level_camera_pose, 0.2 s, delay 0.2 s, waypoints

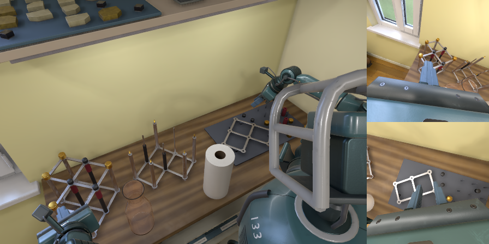R 316 733 900, -44 86 27, 53 0 85, 28. L -300 589 304, -54 49 68, 78 -1 63, 0. Base. Camera 906, -1 69 73, 100 1 0
R579683475456586527553500585028 L425647326446549568578499563000 B500500500

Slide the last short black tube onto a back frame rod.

R592685480454586523544499590028 B500501500
